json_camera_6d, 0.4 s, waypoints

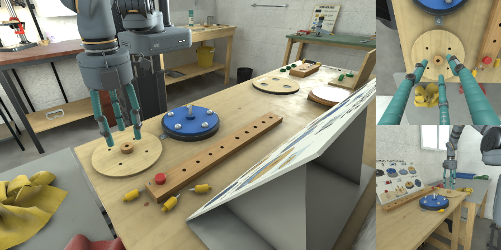R -164 21 505, 3 84 54, 99 4 -12, 61. Base. Camera 1213, -3 -84 -54
{"arm": {"position": [-0.164, 0.021, 0.505], "rotation": [0.122, -0.539, 0.834, 0.992, 0.043, -0.117], "gripper": 0.061}, "base": [0.000, 0.000, 0.000]}

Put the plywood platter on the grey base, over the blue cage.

{"arm": {"position": [-0.162, 0.048, 0.523], "rotation": [0.123, -0.536, 0.835, 0.992, 0.047, -0.116], "gripper": 0.051}, "base": [0.000, 0.000, 0.000]}
